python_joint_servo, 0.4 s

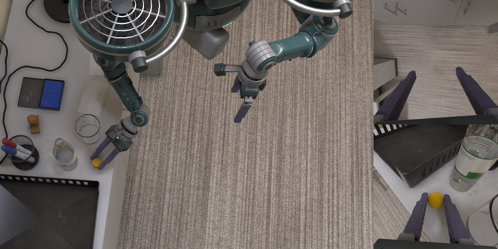R joints 3 23 -36 60 -29 -66 -58, 262 -398 42, 26 -71 -65, -94 -34 0, 30. L joints 90 11 -68 91 -93 103 -27, 339 -7 440, 8 -14 -99, -96 27 -11, 80. Torso joints 823. Camera 826 -400 1844, -31 16 -94, 31 95 6
right.servo_j([0.046, 0.409, -0.630, 1.049, -0.512, -1.152, -1.020])
right.gripper.move(0.030)
left.servo_j([1.568, 0.194, -1.184, 1.584, -1.618, 1.805, -0.478])
left.gripper.move(0.080)
torso.move(0.823)

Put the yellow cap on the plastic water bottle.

right.servo_j([-0.140, 0.617, -0.552, 1.669, -0.462, -1.512, -1.180])
right.gripper.move(0.000)
